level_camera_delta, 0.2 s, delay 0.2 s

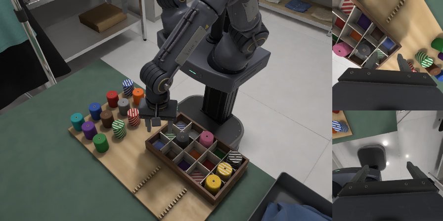R -214 520 1030, 0 100 0, -66 0 75, 110. L -30 671 498, 0 100 0, -99 0 11, 57. Base. Camera 780, -1 76 65, 100 1 0

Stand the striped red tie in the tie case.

R500500500500500500500 L431501571500500500500 B500500500
